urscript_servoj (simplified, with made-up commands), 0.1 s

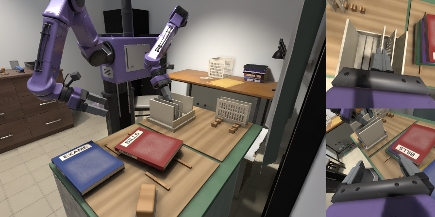R joints 152 24 -54 122 87 -97 51, 333 -384 163, 41 77 -49, 86 -51 -9, 94. L joints 134 -8 57 112 68 64 102, 428 -72 136, 58 0 -82, 0 -100 0, 3. Torso joints 704. Base. Camera 938 -713 433, -60 70 -40, 76 65 0
right: servoj([2.6561, 0.4133, -0.9451, 2.1352, 1.5214, -1.6972, 0.8943])
right: rq_move(0)
left: servoj([2.3455, -0.1380, 0.9959, 1.9626, 1.1830, 1.1203, 1.7757])
left: rq_move(247)
set_torso([0.704])
set_base([0.000, 0.000, 0.0000])

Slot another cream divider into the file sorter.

left: servoj([2.3355, -0.1460, 0.9883, 1.9605, 1.1700, 1.1159, 1.7901])
left: rq_move(255)
set_base([0.000, 0.000, 0.0005])
